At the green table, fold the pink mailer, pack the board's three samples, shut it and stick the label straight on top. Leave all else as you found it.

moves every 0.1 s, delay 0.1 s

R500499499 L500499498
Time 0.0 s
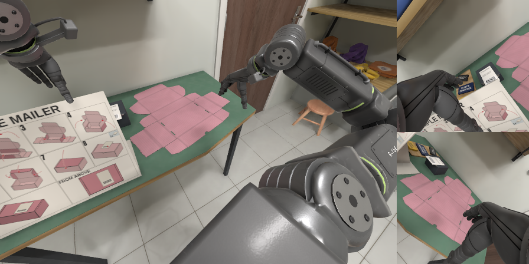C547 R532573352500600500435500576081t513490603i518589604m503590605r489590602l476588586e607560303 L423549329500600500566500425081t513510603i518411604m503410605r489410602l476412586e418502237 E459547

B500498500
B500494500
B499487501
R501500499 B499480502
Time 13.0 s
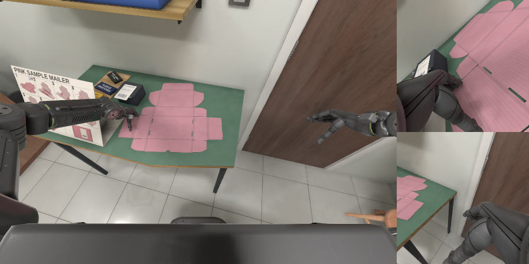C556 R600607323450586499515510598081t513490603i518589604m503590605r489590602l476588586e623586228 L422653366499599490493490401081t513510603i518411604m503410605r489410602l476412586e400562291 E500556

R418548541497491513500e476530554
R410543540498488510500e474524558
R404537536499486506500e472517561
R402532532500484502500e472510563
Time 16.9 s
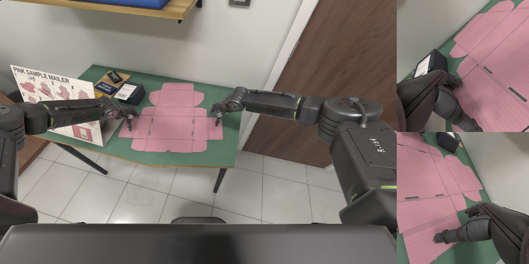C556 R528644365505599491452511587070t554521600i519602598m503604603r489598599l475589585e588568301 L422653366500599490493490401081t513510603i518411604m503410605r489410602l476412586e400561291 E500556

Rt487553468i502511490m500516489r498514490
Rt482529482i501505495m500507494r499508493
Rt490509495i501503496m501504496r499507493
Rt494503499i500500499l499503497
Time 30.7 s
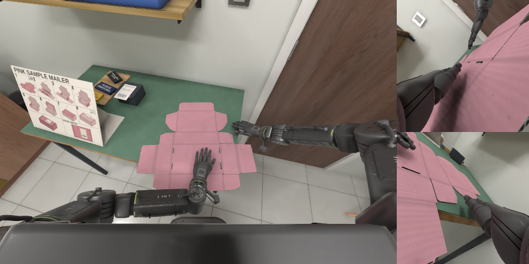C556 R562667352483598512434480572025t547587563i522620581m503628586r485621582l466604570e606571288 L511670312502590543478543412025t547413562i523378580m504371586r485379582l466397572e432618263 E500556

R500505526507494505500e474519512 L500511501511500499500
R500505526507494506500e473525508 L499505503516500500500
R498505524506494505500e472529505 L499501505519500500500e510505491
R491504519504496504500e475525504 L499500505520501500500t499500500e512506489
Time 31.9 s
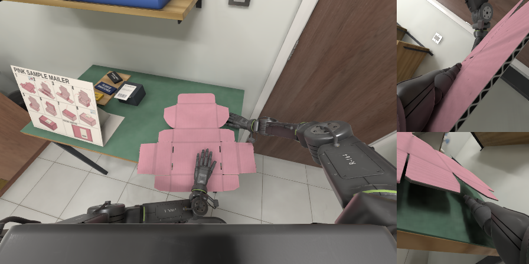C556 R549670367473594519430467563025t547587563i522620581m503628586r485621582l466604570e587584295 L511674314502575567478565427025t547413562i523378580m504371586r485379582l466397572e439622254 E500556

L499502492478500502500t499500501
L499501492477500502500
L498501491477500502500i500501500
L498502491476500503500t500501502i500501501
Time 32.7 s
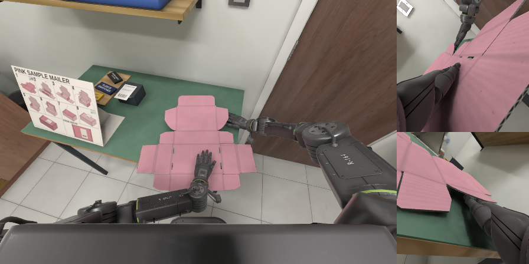C556 R548671368474594519430467563024t547587563i522620582m503628586r485621582l466604570e586584296 L511673309499595530477529407028t545411561i522375576m503367580r485376578l466397572e434621256 E500556

Ri500501499 Lt502503504i502504505
Li502505505m502506508r500503504
Li502505505m502508510r501504505
R499498499500500501500 Li503506506m502509511
R495496495500500506500 Lt503504504i503506506m503507509r501505506
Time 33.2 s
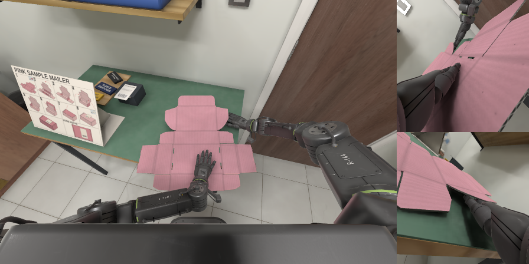C556 R548671368473594520430467563025t547587563i522620581m503628586r485621582l466604570e586584296 L511673309499596529477529407028t545411561i521376576m503367580r485376579l466397572e434621256 E500556

R491493491500500512500 Li503505505m503508510r501506507
R484486488499498516500 Li503505504m503509511r501506507
R478480487499495517500 Lt503504504m503510511r501506507
R474473485497490513500 Lt502503504i503504504r501507508
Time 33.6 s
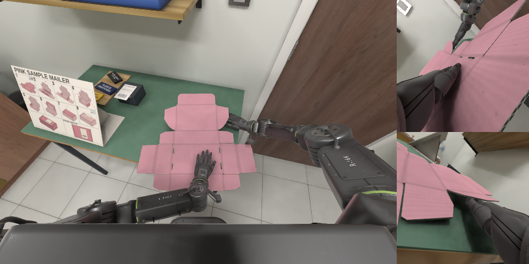C556 R545668366462591519434459563024t544587564i522621581m503628586r485621582l466604570e587585294 L511673309499595530477529407028t546412562i522376576m503367581r485376579l466397572e434621255 E500556

R474469483495485507500t504500498 Li503505504m503511512
R479467481494482500500 Li502506505m503512513
R485467480494481493500t505500497 Li502506506
R489470477495481488500 Lt503504504i502506507m503513514r501507508
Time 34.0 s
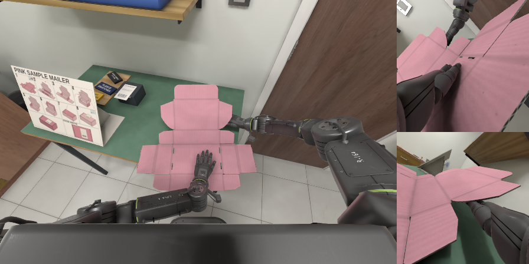C556 R537659360454588508428457555024t544588563i522621581m503628586r485621582l466604570e590580296 L511673309499595530477529407027t546412562i524377576m503368581r485377580l466397572e434621255 E500556

R491473475497482484500e509456512 Li501506508m503514514
R491479473499483482500t504499499e507458509 Lt503504504m503514515
R491484472500484481500e504462507 Lt502503504i501507508m503515515
R493488471502485481500t504498500e501465507 Lt503503504m503516515
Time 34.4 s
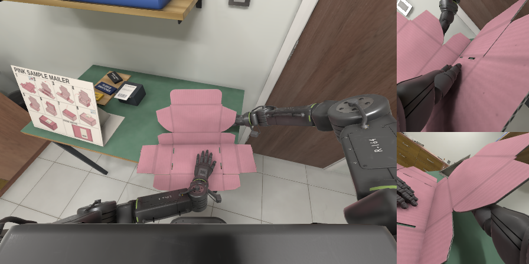C556 R535652352468595497413472541024t546588561i522621581m503628586r485621582l466604570e593566300 L511673309499595530477529407027t546413563i524378577m503368582r485377581l466397572e434621256 E500556

R495491471503487481500t504498500e499466506 Li500507508m503517516
R496495470505489482500e498468505 Lt504504503i500507509
R497498470505491483500e494471506 Lt503504504m503517516
R498503470505493487500t503499500 Lm503518516
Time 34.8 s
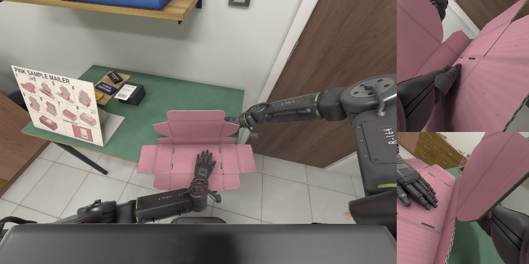C556 R534650343488599498405489528024t547588561i522621581m503628586r485621582l466604570e594556301 L511673309499595530477529407027t546413563i523378578m503369583r485378581l466397572e434621256 E500556

R499508471503495490500t504498501 Lt503503503i500508509r501506506
R499513473 Lt503503502i500509510m503519517r501506506
R500516475t503498501 Lr501506506
R500519477500499498500 Li499510510r501508506
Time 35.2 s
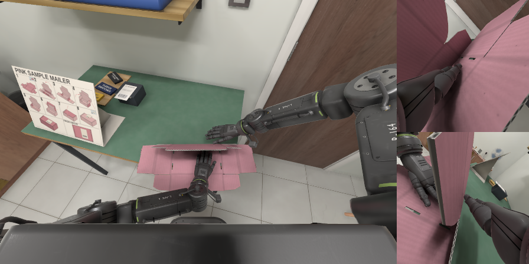C556 R534652335499600500403498523025t548587562i522621581m503628586r485621582l466604570e593551302 L511673310499595531477530407027t546413564i523378579m503370584r485378582l466397572e434621256 E500556

R500520479t501499501 Lt506504501m504520517
R500515485t502499502 Li499510511
Lt507503500i499510511m504520517
Rt502498503 Lt500500501i499511511r501507507
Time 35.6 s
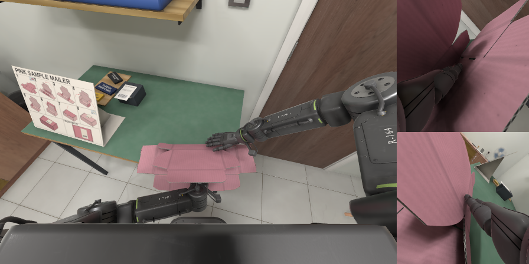C556 R534657329499600500403499522024t546588561i522621581m503628586r485621582l466604570e594554302 L511673310499595531477530407028t548415563i523378580m503370584r485380582l466397572e434621256 E500556

Lt497499501m504521518
R499503499 Lt495498501
Lt494498501r502507507
R499502501t505496503 L498511496493500502500t495498500m504522518r502506507
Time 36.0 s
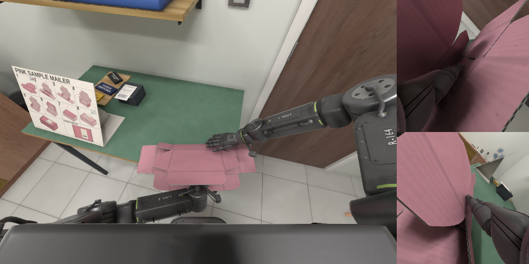C556 R534658329498600500403498522023t545589561i522621581m503628586r485621582l466604570e595555301 L511673310499595531477530408027t546414563i523378580m503370584r485380582l466397572e434621256 E500556

R499494508t505496504 Lt498499500i499512512
R499486516t505495504 Lt500499499r502507507
R499480525501500499500 Lt503500499m505523519r502506507
R500479532501501500500t504496503
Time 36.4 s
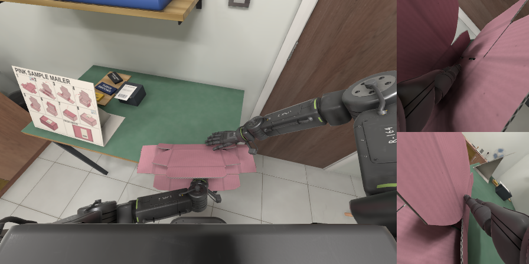C556 R534656331499600500402499522026t548586563i522621581m503628586r485621582l466604570e594554302 L511673310499595531477530407025t544412563i523378580m503370584r485379583l466397572e434621256 E500556

R503483538501502501500t502498502
R506489541501503502500t501499501 Lt501500500r501505506
R513494546501503502500t502499501e497515501 Li499513512m504524519r501507507
R522497547501503503500t500499500e503524497 L498511497r501508507
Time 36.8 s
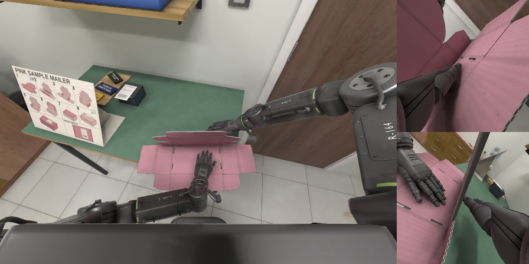C556 R535651343498600500403498524028t550584565i522621581m503628586r485621582l466604570e591551303 L511673310499595531477530407026t547413563i523378580m503370584r485379583l466397572e434621256 E500556

R539498536502504503500t499500499e520526487 L498504497r502509508
R554497520502506504500t496503498 L498496498t501500500i499513512r501505504
R566496503503508506500t497503498 L498488498
R572494491503509507500 L499482498i498511510e498499500
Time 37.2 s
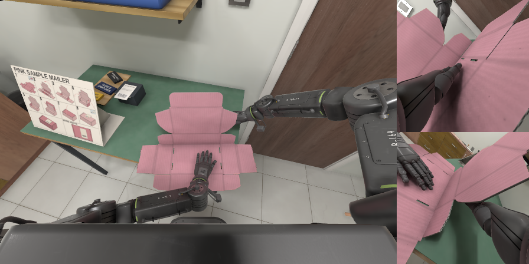C556 R547649353494600502404493528027t549585564i522621581m503628586r485621582l466604570e595557300 L511670309499595530477529407022t547413563i523382584m504374588r486382586l466397572e434621255 E500556

R575493484504510508500t500501498 L499478498i498510508m503520514r500499499e500501494
R572494479503509508500t499501499 L498477496497501501500i498503502m502515510r499495496e500503486
R554501467502503507500 L492481485501507498500t499500500i500493494m501506504r499495495e485501477
R531509454502496505500 L486486471504513495500i501490491m499494496
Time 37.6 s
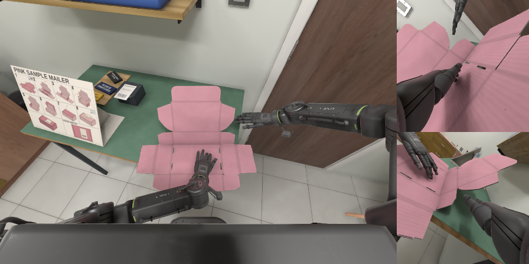C556 R569647349485599506409484537025t547587563i522621581m503628586r485621582l466604570e610559288 L511664309498597526476525406008t547413563i521391592m507393603r486380584l466397572e433621254 E500556

R508514447502491502500 L480491458507519493500i501491492m497485489
R491514448503489500500 L477493451508522492500i501494494m496482485r500499499
R473510459504489496500 L477494448509523491500m497486488
R457506471506490493500 L477495448509523491500
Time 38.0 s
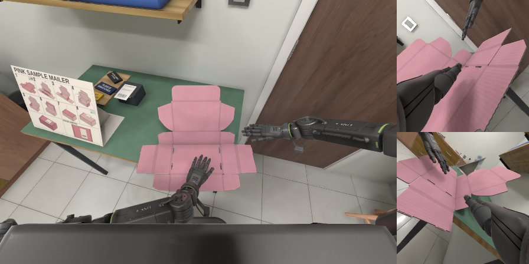C556 R573651334482598508406481529025t546587563i522621581m503628586r485621582l466604570e619561277 L505661297510594532461533414022t546413563i522380582m504377591r485379582l466397572e421619246 E500556

R444502482507492490500 L478495448508523491500m500497497e450470479
R436500487508493489500 L477495448508523491500e453468481
R432499490509493488500 L477495448508523491500e458467482
R431499492509494489500 L478496450508522491500
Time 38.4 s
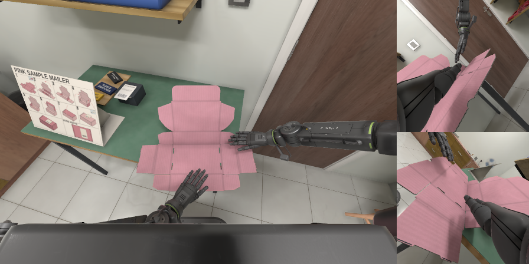C556 R556653328492599514403489520025t546587563i522621581m503628586r485621582l466604570e617559280 L499659282527589537445545430025t546413563i522379581m504371586r485378582l466397572e405610239 E500556

R432501493507495491500 L484498462505517494500
R433504495505497494500 L491500476
R433507496
R437508498 L499500496
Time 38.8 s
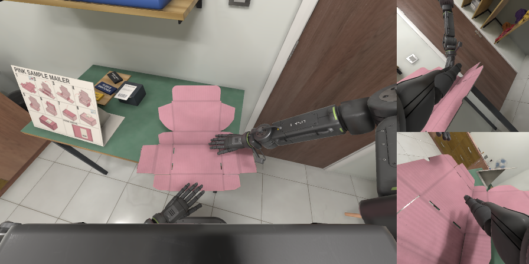C556 R536653327500598521401497514025t546587563i522621581m503628586r485621582l466604570e603553296 L495658271539585536438553442025t546413563i522379581m504371586r485378582l466397572e396602234 E500556

R453506498 L500500498500501500500
hold
L500500499
hold
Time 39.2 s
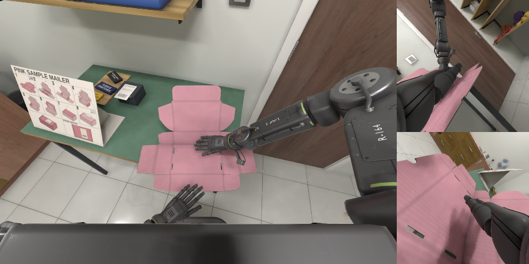C556 R522655327501598521401498514025t546587563i522621581m503628586r485621582l466604570e589554304 L495658270539585535437553443025t546413563i522379581m504371586r485378582l466397572e396602234 E500556

hold
hold
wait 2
R500500500
hold
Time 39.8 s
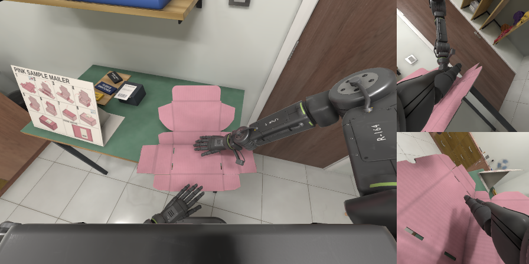C556 R521655327501598521401498514025t546587563i522621581m503628586r485621582l466604570e589554304 L495658271539585535437553443025t546413563i522379581m504371586r485378582l466397572e395602234 E500556

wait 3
Rt511493502i499498502
Rt525469515i498495505m500496503r501499501
Rt520439528i496492507m500491504r502497502l503500500
Rt491416533i496491507m500486504r503492505l505501500
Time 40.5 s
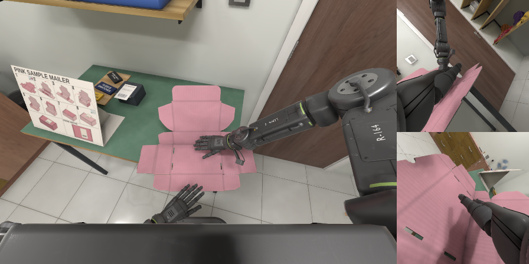C556 R521655327501598521401498514036t563573569i521618584m503626588r486621583l466604571e588554304 L495658271539585535437553443025t546413563i522379581m504371586r485378582l466397572e395602234 E500556

Rt450410517m500487501r503491504l507501499
Rt446435501m500492500
Rt463464491r501497501
Rt484486491
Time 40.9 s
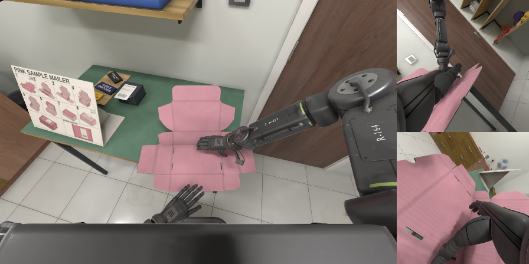C556 R521655327501598521401498514081t523477595i518610590m504611591r489611587l473605570e588554304 L495658271539585535437553443025t546413563i522379581m504371586r485378582l466397572e395602234 E500556

Rt494495495
Rt496498497 Lt508504501i499501501
Rt499499499 Lt523525511i498504504m500503502r500501501
Lt522554525i496507506m500508504r502504503l502499499
